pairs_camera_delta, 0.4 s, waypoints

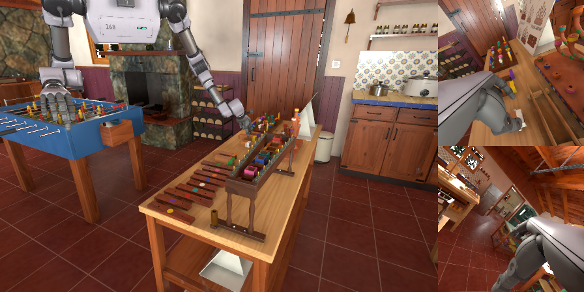R -473 -74 728, 25 97 -7, 54 -20 -82, 96, tips 15 -12 123, 26 105 124, 5 106 125, -16 106 122, -40 102 103. L 190 -81 1465, 23 94 26, -33 33 -89, 25, tips 15 -19 124, 23 -74 126, 5 -43 74, -11 -40 66, -27 -38 59. Base. Camera 574, -1 -92 -38

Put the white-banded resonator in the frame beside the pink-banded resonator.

R: position x=+0 y=+0 z=+0 thumb thumb_x=+0 thumb_y=+0 thumb_z=+0 ring ring_x=+0 ring_y=+0 ring_z=+0 | L: position x=-2 y=+64 z=+27 rotation rx=-0.1 ry=-0.5 rz=-0.1 grip=+1 thumb thumb_x=+0 thumb_y=+0 thumb_z=+0 index index_x=+0 index_y=+0 index_z=+0 middle middle_x=+0 middle_y=+0 middle_z=+0 ring ring_x=+0 ring_y=+0 ring_z=-1 little little_x=+0 little_y=+0 little_z=+0 | base forward=+0 left=+0 turn_left=+0.0
